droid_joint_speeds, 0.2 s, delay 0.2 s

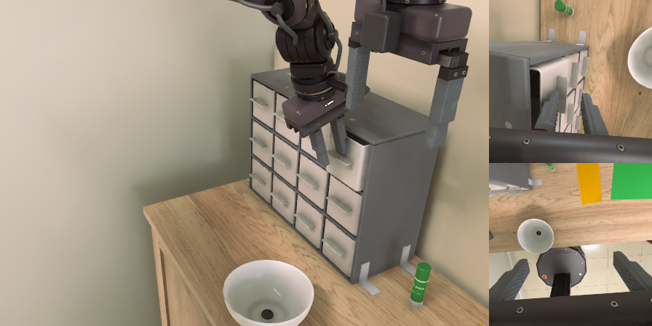R joints 134 10 -135 69 -75 52 138, 583 -143 420, 0 0 -100, 0 -100 0, 110. L joints 106 7 -116 62 -65 8 57, 672 53 267, 34 0 -94, -94 0 -34, 27. Torso joints 812. Camera 214 -480 613, 42 77 -47, 88 -48 1

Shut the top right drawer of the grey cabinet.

[-0.01, -0.01, -0.02, -0.03, 0.00, 0.01, -0.01, 0.00, -0.03, -0.07, -0.02, -0.14, 0.01, 0.05, -0.05, 0.75, 0.000]
